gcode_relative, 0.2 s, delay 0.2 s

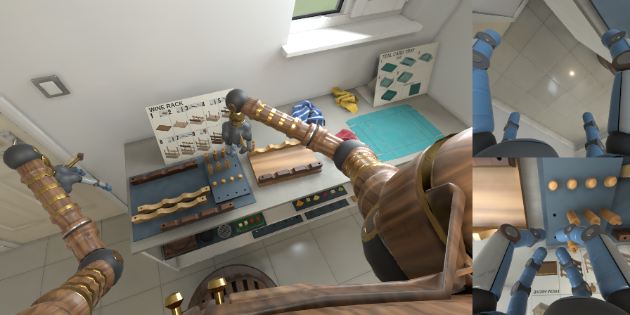R 656 -198 147, 0 0 -100, 74 68 0, 30, tips 0 -25 179, 25 -1 178, 0 25 179, -24 0 178. L 638 480 125, 0 0 -100, 0 -100 0, 195, tips 0 110 179, 110 0 179, 0 -110 179, -110 0 179. Base. Head -18 56. Camera 106 -21 942, 53 -17 -83, -30 -95 0

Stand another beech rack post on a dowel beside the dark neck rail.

T1 G91 G1 X-4.1 Y14.6 Z-4.2 A0.0 B0.0 C0.0 S30.5
T2 G91 G1 X0.1 Y0.3 Z-0.2
